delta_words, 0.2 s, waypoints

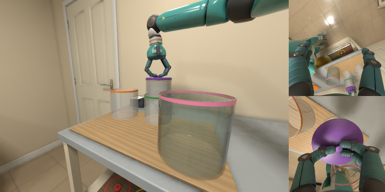R 66 -6 483, 8 100 1, 99 -8 8, 8, tips 0 -11 129, 12 14 131, -12 15 131. L -380 -186 -18, 0 100 0, -51 0 86, 126, tips 0 75 145, 12 -74 147, -12 -74 147. Base. Head -35 10. Camera 1085, 0 18 98, 100 0 0

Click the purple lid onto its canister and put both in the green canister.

R down 34 near 1 tipaway 0 close 8t500516488i500484490m500485490 L right 0 B500500500
